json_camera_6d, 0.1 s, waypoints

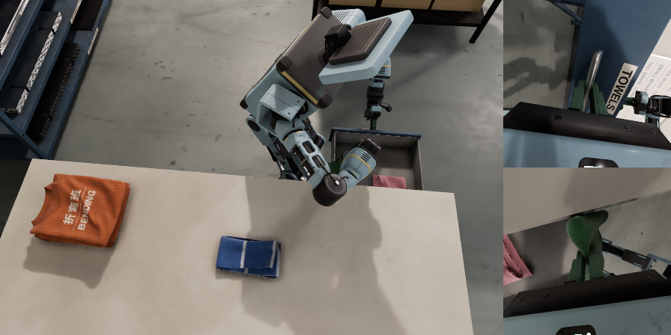R 413 17 1782, -30 46 84, -95 -23 -21, 9. L 615 -180 2021, -8 99 -13, -6 -13 -99, 12. Base. Camera 2418, -3 -46 -89
{"right": {"position": [0.413, 0.017, 1.782], "rotation": [-0.095, 0.858, -0.505, -0.949, -0.230, -0.214], "gripper": 0.009}, "left": {"position": [0.615, -0.180, 2.021], "rotation": [0.995, 0.067, -0.068, -0.058, -0.135, -0.989], "gripper": 0.012}, "base": [0.000, 0.000, 0.000]}

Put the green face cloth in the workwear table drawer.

{"right": {"position": [0.445, 0.033, 1.793], "rotation": [-0.096, 0.857, -0.507, -0.950, -0.230, -0.209], "gripper": 0.005}, "left": {"position": [0.615, -0.180, 2.021], "rotation": [0.995, 0.075, -0.058, -0.048, -0.129, -0.990], "gripper": 0.006}, "base": [0.000, 0.000, 0.000]}
